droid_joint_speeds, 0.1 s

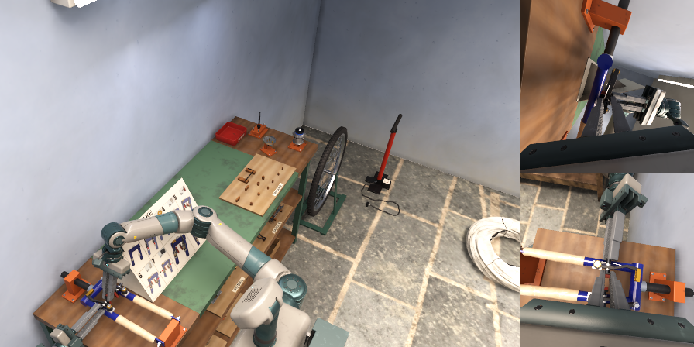R joints 95 17 -76 80 -79 88 -25, 663 27 126, 0 34 -94, 100 0 0, 11. L joints 69 45 -74 86 -14 51 25, 664 80 108, 1 -100 0, 44 1 90, 18. Torso joints 578. Base. Camera -181 647 1568, 31 -69 -66, -89 -46 6

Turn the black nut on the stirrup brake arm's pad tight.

[0.01, 0.00, 0.00, 0.00, 0.00, 0.00, 0.00, 1.00, 0.08, 0.00, -0.15, -0.05, 0.15, 0.04, 0.35, 0.85, -0.004, 0.000, 0.000, 0.00]
